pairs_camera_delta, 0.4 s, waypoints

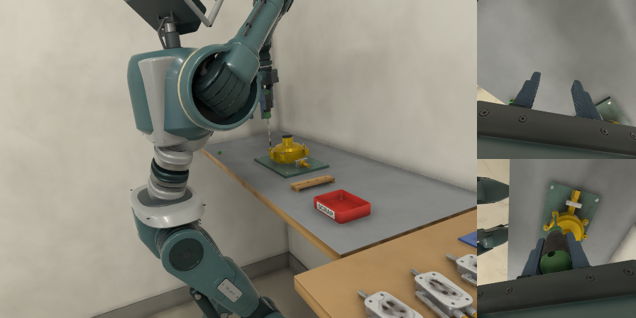R 101 -190 1159, 14 95 28, 66 -30 69, 32. L 84 -192 1462, 12 95 29, 84 6 -55, 50. Base. Camera 380, -11 -95 -29

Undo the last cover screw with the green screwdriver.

R: position x=+1 y=+11 z=+3 rotation rx=-1.5 ry=-11.9 rz=-3.7 grip=-32 | L: position x=+0 y=+0 z=+0 | base forward=+0 left=+0 turn_left=+0.0
